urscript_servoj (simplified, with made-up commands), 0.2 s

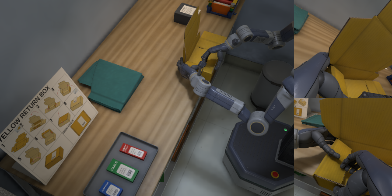R joints 20 32 -59 101 20 -69 58, 495 56 862, 0 53 -85, 100 3 2, 47, tips 15 15 125, 21 77 125, 4 78 125, -12 78 122, -27 80 109. L joints 43 32 -49 77 83 -51 20, 590 91 883, 2 -95 -31, -100 -5 8, 96, tips 13 6 123, 21 -106 124, 4 -106 125, -12 -107 121, -28 -104 102. Torso joints 520. Base. Camera 312 1185 2008, 27 -54 -79, -90 -44 -1
right: servoj([0.3428, 0.5644, -1.0299, 1.7677, 0.3545, -1.1957, 1.0121])
right: rq_move(129)
right: set_thumb([0.015, 0.015, 0.125])
right: set_index([0.021, 0.077, 0.125])
right: set_middle([0.004, 0.078, 0.125])
right: set_ring([-0.012, 0.078, 0.122])
right: set_little([-0.027, 0.080, 0.109])
left: servoj([0.7509, 0.5569, -0.8586, 1.3520, 1.4530, -0.8883, 0.3419])
left: rq_move(0)
left: set_thumb([0.013, 0.006, 0.123])
left: set_index([0.021, -0.106, 0.124])
left: set_middle([0.004, -0.106, 0.125])
left: set_ring([-0.012, -0.107, 0.121])
left: set_little([-0.028, -0.104, 0.102])
set_torso([0.520])
set_base([0.000, 0.000, 0.0000])

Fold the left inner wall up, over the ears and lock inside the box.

right: servoj([0.3435, 0.5626, -1.0307, 1.7661, 0.3537, -1.1913, 1.0093])
right: rq_move(139)
right: set_thumb([0.015, 0.019, 0.124])
right: set_index([0.021, 0.077, 0.126])
right: set_middle([0.004, 0.077, 0.125])
left: servoj([0.7407, 0.6634, -0.8253, 1.2309, 1.5872, -1.0587, 0.2087])
left: set_thumb([0.014, 0.010, 0.123])
left: set_index([0.021, -0.105, 0.124])
set_base([0.000, 0.000, 0.0001])
